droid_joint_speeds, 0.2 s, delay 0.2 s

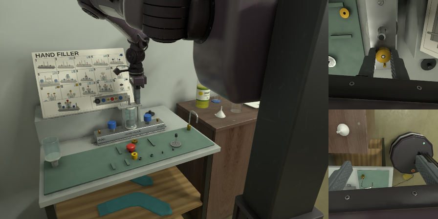R joints 153 58 -148 115 -78 26 -151, 420 -332 362, -1 0 -100, -96 -26 1, 110. L joints 101 28 -127 78 -61 16 -127, 562 204 172, 0 0 -100, 100 2 0, 25. Torso joints 841. Camera -404 382 531, 88 -28 -39, -31 -95 1

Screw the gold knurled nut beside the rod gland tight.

[0.00, 0.00, 0.00, 0.00, 0.00, 0.00, 0.01, 0.00, 0.12, -0.05, -0.20, 0.05, 0.16, 0.11, -0.95, 0.69, 0.000]
